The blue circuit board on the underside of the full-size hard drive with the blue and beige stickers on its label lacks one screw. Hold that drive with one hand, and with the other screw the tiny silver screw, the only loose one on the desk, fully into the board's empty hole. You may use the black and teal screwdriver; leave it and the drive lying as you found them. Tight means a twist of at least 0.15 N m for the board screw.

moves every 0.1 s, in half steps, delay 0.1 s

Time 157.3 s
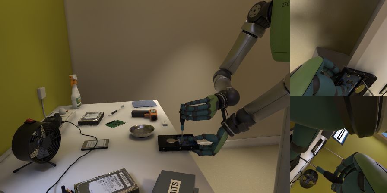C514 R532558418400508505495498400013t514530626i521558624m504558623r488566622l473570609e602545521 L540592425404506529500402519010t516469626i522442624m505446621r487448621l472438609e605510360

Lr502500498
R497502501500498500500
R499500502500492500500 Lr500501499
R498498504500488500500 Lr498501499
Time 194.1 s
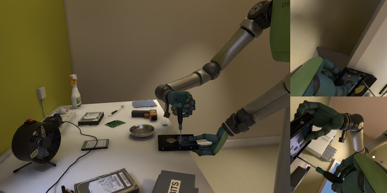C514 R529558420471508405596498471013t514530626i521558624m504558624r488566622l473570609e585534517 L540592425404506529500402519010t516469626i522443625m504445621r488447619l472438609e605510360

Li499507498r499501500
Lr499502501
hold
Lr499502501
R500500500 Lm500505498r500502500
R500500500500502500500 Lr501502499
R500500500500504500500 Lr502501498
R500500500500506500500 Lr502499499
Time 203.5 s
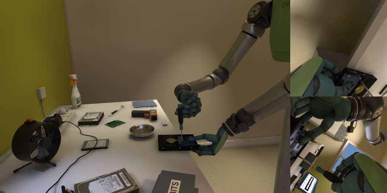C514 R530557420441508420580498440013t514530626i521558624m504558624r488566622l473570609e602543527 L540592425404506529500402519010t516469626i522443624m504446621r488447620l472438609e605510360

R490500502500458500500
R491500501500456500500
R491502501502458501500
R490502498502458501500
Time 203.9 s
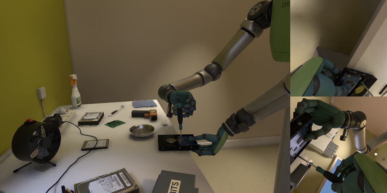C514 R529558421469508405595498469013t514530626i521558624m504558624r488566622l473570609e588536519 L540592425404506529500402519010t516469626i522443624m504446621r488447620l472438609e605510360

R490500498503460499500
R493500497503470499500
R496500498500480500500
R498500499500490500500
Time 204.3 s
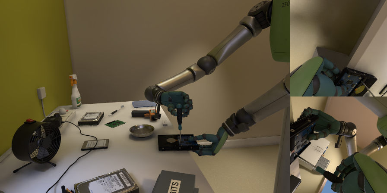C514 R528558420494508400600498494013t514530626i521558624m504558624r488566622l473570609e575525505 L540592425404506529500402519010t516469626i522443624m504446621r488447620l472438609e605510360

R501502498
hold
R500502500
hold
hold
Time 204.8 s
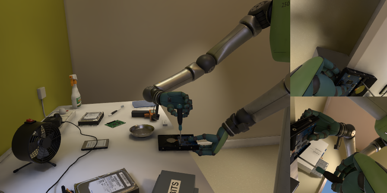C514 R528558420497508400600498497013t514530626i521558624m504558624r488566622l473570609e574523501 L540592425404506529500402519010t516469626i522443624m504446621r488447620l472438609e605510360

R500496500 Li499509497
R500492500500498500500
hold
hold
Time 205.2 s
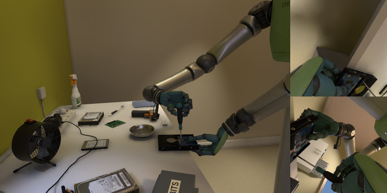C514 R528557420498508400600499498013t514530626i521558625m504558624r488566622l473570609e573523501 L540592425404506529500402519010t516469626i522443625m504446621r488447620l472438609e605510360

R501502498
hold
hold
hold
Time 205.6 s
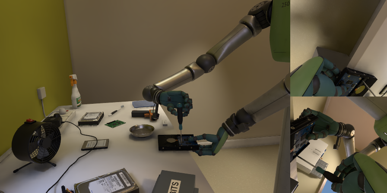C514 R528557420498508400600498498013t514530626i521558625m504558624r488566622l473570609e573522501 L540592425404506529500402519010t516469626i522443625m504446621r488447620l472438609e605510360

hold
hold
R501500503
R501502503
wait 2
R500502500500504500500
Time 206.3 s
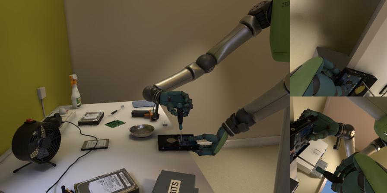C514 R528558420498508400600498498013t514530626i521558625m504558624r488566622l473570609e574523501 L540592425404506529500402519010t516469626i522443625m504446621r488447620l472438609e605510360

R503504499500516500500 Lt500478493
R506502500500528500500
R506500502500524500500
hold
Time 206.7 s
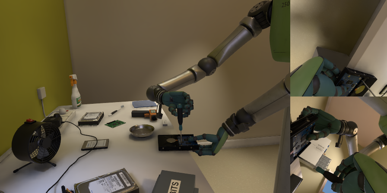C514 R529558420487509401599499486013t514530626i521558624m504558624r488566622l473570609e579528509 L540592425404506529500402519010t516469626i522443625m504446621r488447620l472438609e605510360

R496502498500490500500 Li499509496
R494502500500476500500
R496500498500480500500
hold
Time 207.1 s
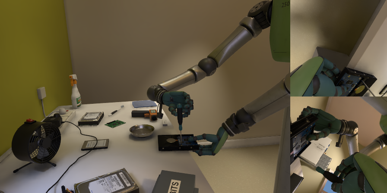C514 R528558420491508401600499491013t514530626i521558625m504558624r488566622l473570609e576526506 L540592425404506529500402519010t516470626i522443624m504446621r488447620l472438609e605510360

hold
hold
R500506500
R500510500
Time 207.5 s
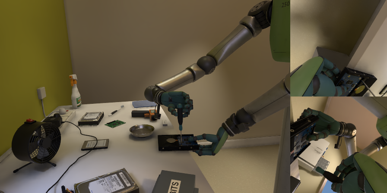C514 R529558420494508401600499494013t514530626i521558624m504558624r488566622l473570609e575525504 L540592425404506529500402519010t516469626i522443624m504446621r488447620l472438609e605510360

R500510500501506498500
R502508501501512498500
R506508502500520500500
R507508503502530501500
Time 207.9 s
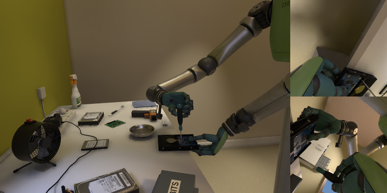C514 R528558420488508401599498488013t513531626i521558624m503558624r488566622l473570609e577527506 L540592425404506529500402519010t516470626i522443624m504446621r488447620l472438609e605510360

R509508504503536499500
R510508502501536498500
R508508501500536500500
R506508500500534500500e556534532
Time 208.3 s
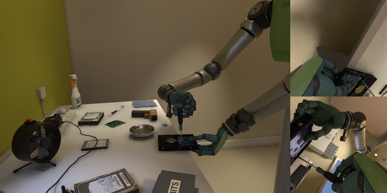C514 R529558420464509407593498463013t513531626i521558624m503558624r488566622l473570609e587535519 L540592425404506529500402519010t516470626i522443624m504446621r488447620l472438609e605510360

R504508502500526500500
R504508500500516500500
R502508501500508500500
hold
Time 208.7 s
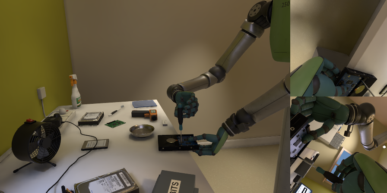C514 R529558420449508414586498449013t513530626i521558624m503558624r488566622l473570609e596540524 L540592425404506529500402519010t516469626i522443624m504446621r488447620l472438609e605510360

hold
R502508501501506498500
R503506499501510498500
R504508500503516499500
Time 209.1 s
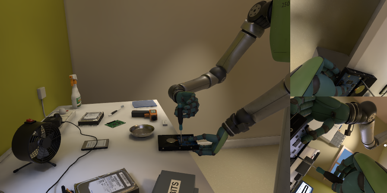C514 R530558420446508416584498446013t513530626i521558624m503558624r488566622l473570609e597541525 L540592425404506529500402519010t516469626i522443624m504446621r488447620l472438609e605510360

R505508498502524501500
R505506498502528501500
R505506498501526498500
R504506500500520500500
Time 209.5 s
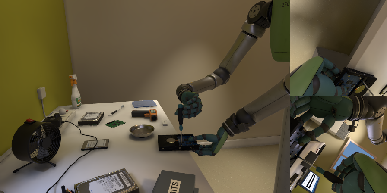C514 R530558420433508427574498432013t513531626i521558624m503558624r488566622l473570609e603543527 L540592425404506529500402519010t516469626i522443624m504446621r488447620l472438609e605510360

R503506499500514500500
R502506501
Lt499478493
hold
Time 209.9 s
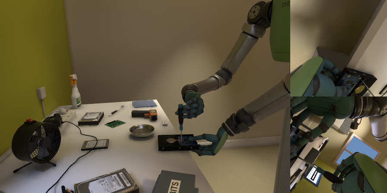C514 R530558420427508432568498427013t513530626i521558624m503558624r488566622l473570609e607545528 L540592425404506529500402519010t516469626i522443624m504446621r488447620l472438609e605510360

hold
R500506500500504500500
R503506499501510498500
R503506497503516499500
R503508497502520501500
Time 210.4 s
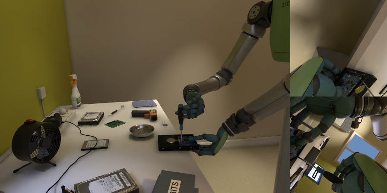C514 R530558420424508436564498424013t513530626i521558624m503558624r488566622l473570609e608545528 L540592425404506529500402519010t516469626i522443624m504446621r488447620l472438609e605510360

R506508496500524500500
R506506496501524498500
R504506500501518498500
R502506501500512500500
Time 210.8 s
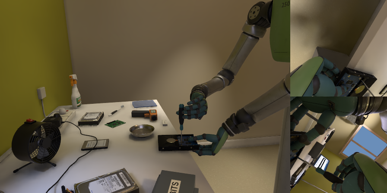C514 R531558419415508449551498414013t513530626i521558624m503558624r488566622l473570609e610546530 L540592425404506529500402519010t516470626i522443624m504446621r488447620l472438609e605510360

hold
hold
hold
R500506500501506498500
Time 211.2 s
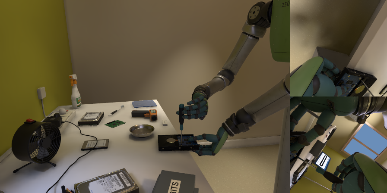C514 R531558420413508452549498413013t513530626i521558624m503558624r488566622l473570609e611546530 L540592425404506529500402519010t516469626i522443624m504446621r488447620l472438609e605510360

R502506496501510498500
R502504494502516501500
R503504497499520502500
R500506504500524500500e441460516
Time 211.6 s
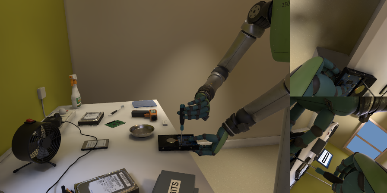C514 R531558419409508459541499409013t513530626i521558624m504558624r488566622l473570609e604542533 L540592425404506529500402519010t516470626i522443624m504446621r488447620l472438609e605510360

R504506500501526498500
R500506500503524499500
R503506497503518499500
hold
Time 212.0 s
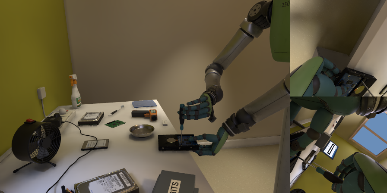C514 R532558419404508475525498403013t513530626i521558624m504558623r488566622l473570609e596537534 L540592425404506529500402519010t516470626i522443624m504446621r488447620l472438609e605510360

R502508501500504500500
hold
hold
R499506502501502498500
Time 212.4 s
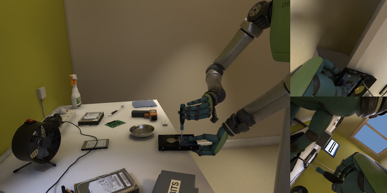C514 R532558419403508477523498403013t513530626i521558624m504558623r488566622l473570609e596538533 L540592425404506529500402519010t516470626i522443624m504446621r488447620l472438609e605510360

hold
hold
R500508500501504498500
R499508497500510500500
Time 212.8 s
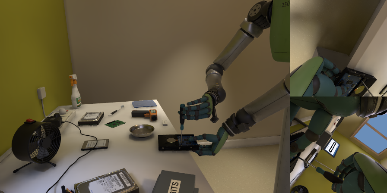C514 R532558419403508478522498402013t513530626i521558624m504558623r488566622l473570609e596538533 L540592425404506529500402519010t516470626i522443624m504446621r488447620l472438609e605510360

R500508496500518500500
R502508496501524498500
R502508496501528498500
R502508496501528498500
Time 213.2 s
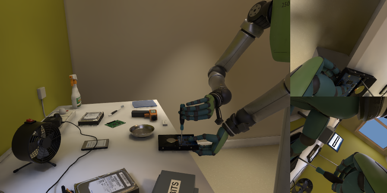C514 R532558419401508492508498400013t513530626i521558624m503558623r488566622l473570609e598540528 L540592425404506529500402519010t516470626i522443624m504446621r488447620l472438609e605510360

R502508496501522498500
R501508498500514500500
hold
hold
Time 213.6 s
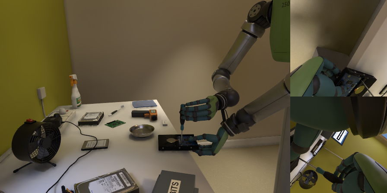C514 R532558418400508505495498400013t513530626i521558624m503558623r488566622l473570609e601544521 L540592425404506529500402519010t516470626i522443624m504446621r488447620l472438609e605510360

R501508503501502498500
hold
hold
R499502502501496498500
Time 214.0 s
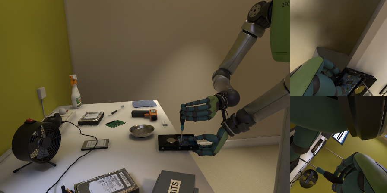C514 R532558418400508505495498400013t513530626i521558624m503558623r488566622l473570609e601544521 L540592425404506529500402519010t516470626i522443624m504446621r488447620l472438609e605510360

R498498504501490498500
R498498506500486500500
R500498504500484500500e482482527
R498498506500476500500
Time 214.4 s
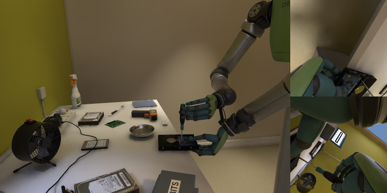C514 R532558419400508497503498400013t514530626i521558624m504558623r488566622l473570609e600542525 L540592425404506529500402519010t516470626i522443624m504446621r488447620l472438609e605510360

R495498507500466500500
R496500509500460500500 Lt500478493
R494498508498458499500
R495498507499464497500
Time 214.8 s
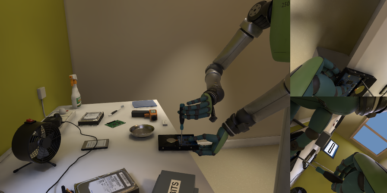C514 R531557419405508471529498404013t514530626i521558624m504558623r488566622l473570609e596537534 L540592425404506529500402519010t516470626i522443624m504446621r488447620l472438609e605510360

R497502503501472498500
R497504503501474498500e581558467
R496508509501468498500
R492498508499462502500 Li499510496
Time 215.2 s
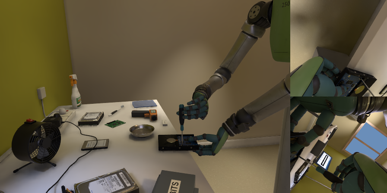C514 R531558420414509450550498413013t514530626i521558624m504558623r488566622l473570609e607544533 L540592425404506529500402519010t516470626i522443624m504446621r488447620l472438609e605510360

R493498506500458500500
R491498505500456500500
R491500505500456500500
R493500506500458500500
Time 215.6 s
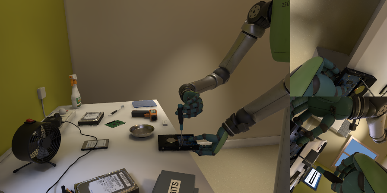C514 R530558420434508426575498433013t514530626i521558624m504558623r488566622l473570609e604543529 L540592425404506529500402519010t516470626i522443624m504446621r488447620l472438609e605510360

R491500505500458500500
R492500503500456500500
R491500501501456498500
R491500501503458499500
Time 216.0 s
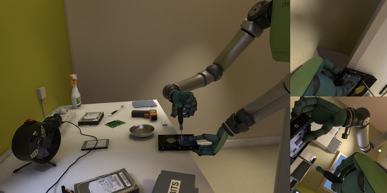C514 R529558421461508408592498461013t514530626i521558625m504558623r488566622l473570609e592538523 L540592425404506529500402518010t516470626i522443624m504446621r488447620l472438609e605510360

R490500498502460501500
R490502498500460500500
R493500497500468500500
R496500498502478501500
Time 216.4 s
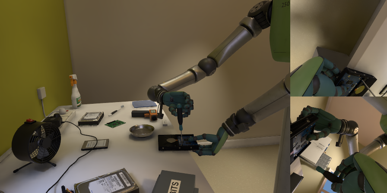C514 R528558420490508401600498490013t514530626i521558624m504558623r488566622l473570609e578528509 L540592425404506529500402518010t516470626i522443624m504446621r488447620l472438609e605510360

R498502499503488499500
hold
R500502500
hold
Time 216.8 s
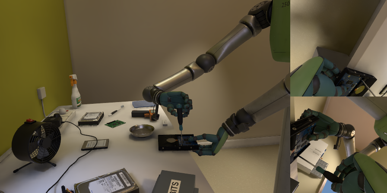C514 R528558420498508400600498498013t514530626i521558624m504558623r488566622l473570609e573522501 L540592425404506529500402518010t516470626i522443624m504446621r488447620l472438609e605510360

hold
hold
R500496500
R500492500
hold
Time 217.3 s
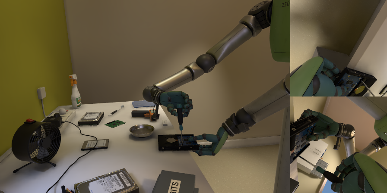C514 R528558420498509400600498498013t514530626i521558624m504558623r488566622l473570609e573522502 L540592425404506529500402518010t516470626i522443624m504446621r488447620l472438609e605510360

hold
hold
R498502499
hold
hold
